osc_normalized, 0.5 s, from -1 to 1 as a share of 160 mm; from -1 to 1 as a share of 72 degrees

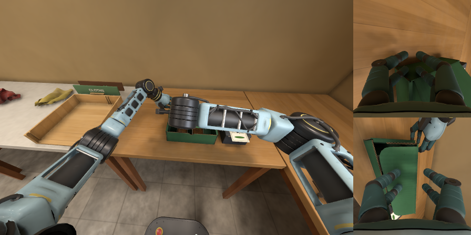R 500 6 191, 73 0 -68, 68 0 73, 44, tips 18 -30 131, 19 30 131, -19 30 131, -19 -30 131. L 666 69 67, 26 -55 -79, -2 -82 57, 14, tips 18 15 131, 19 -15 131, -19 -15 131, -19 15 131. Base. Head 4 45. Camera 135 7 529, 70 5 -71, 8 -100 0

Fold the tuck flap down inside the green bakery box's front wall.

[0.051, 0.002, -0.246, 0.000, 0.000, 0.000, 0.19, 0.006, -0.005, -0.002, 0.000, 0.000, 0.000, 0.000, 0.000, 0.000, 0.000, 0.000, 0.000, 0.000, 0.000, 0.000, 0.000, 0.000, 0.000, 0.75, 0.000, 0.000, 0.000, 0.000, 0.000, 0.000, 0.000, 0.000, 0.000, 0.000, 0.000, 0.000, 0.000, 0.000, 0.000, 0.000, 0.000]
